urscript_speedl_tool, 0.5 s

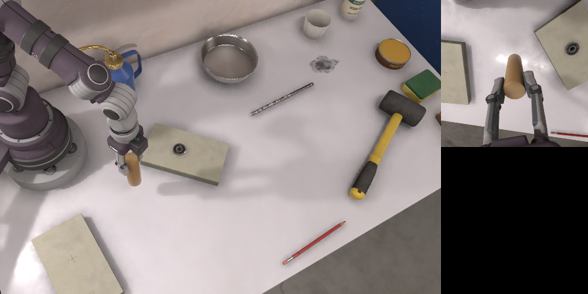R -93 639 300, -1 100 0, 56 1 83, 25. Camera 790, 10 88 47, 99 -11 0

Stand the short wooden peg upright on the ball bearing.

speedl(in_tool([-0.036, 0.158, -0.013, 0.01, -0.01, -0.64]), a=5)
rq_move(213)
